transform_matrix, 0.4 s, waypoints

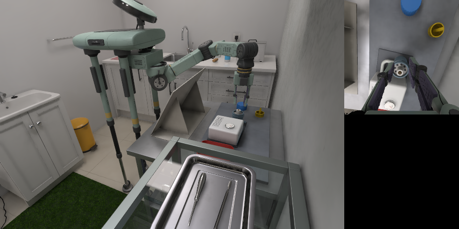R 741 -69 141, -1 0 -100, 99 16 -1, 34. Base. Camera 816 -965 544, -41 78 -48, 90 43 -6
matrix: -0.159 0.987 -0.006 0.741 0.987 0.159 0.002 -0.069 0.003 -0.006 -1.000 0.141; gripper: 0.034
base: 0.000 0.000 0.000

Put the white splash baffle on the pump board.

matrix: -0.158 0.987 -0.005 0.741 0.987 0.158 -0.002 -0.100 -0.001 -0.005 -1.000 0.140
